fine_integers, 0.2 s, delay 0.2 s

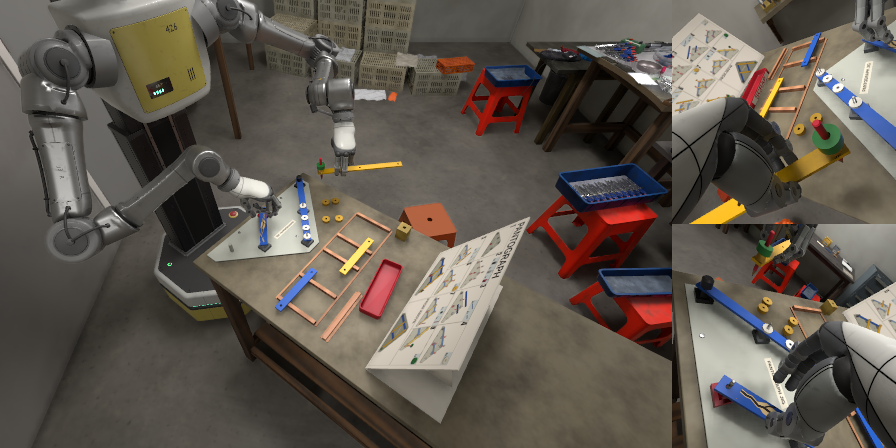R 462 -50 80, 0 0 -100, 71 70 0, 32, tips 15 26 134, 26 75 135, 7 75 135, -11 43 71. L 549 224 108, 0 0 -100, -70 71 0, 16, tips 16 -32 134, 26 -64 135, 7 -65 135, -11 -47 61. Base. Camera 1032 -496 822, -37 55 -75, 81 58 3
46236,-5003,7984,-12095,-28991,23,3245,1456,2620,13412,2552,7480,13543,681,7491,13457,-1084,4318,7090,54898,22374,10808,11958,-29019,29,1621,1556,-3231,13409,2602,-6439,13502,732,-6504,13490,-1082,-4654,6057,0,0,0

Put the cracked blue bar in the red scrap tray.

46196,-4955,7412,-12093,-28990,20,3279,1436,2602,13422,2548,7406,13500,678,7525,13477,-1085,4362,7121,54883,22375,10844,11960,-29017,18,169,1156,-4830,12910,2435,-5677,13216,673,-5799,13191,-1081,-4661,6059,4,18,2
